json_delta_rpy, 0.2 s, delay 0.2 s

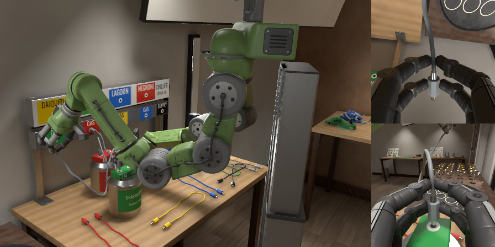R 502 -103 241, 18 98 3, 98 -18 1, 1, tips 18 -8 147, 18 9 147, -18 13 146, -18 -13 146. L 616 171 377, 57 -15 -81, 28 96 2, 3, tips 19 9 147, 18 -9 147, -18 -13 146, -18 15 146. Base. Camera 6 1086 767, 19 -94 -28, -98 -21 4

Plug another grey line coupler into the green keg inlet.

{"right": {"position": {"x": 0.4, "y": -0.2, "z": -5.4}, "grip": 0.00}, "left": {"grip": 0.00}}
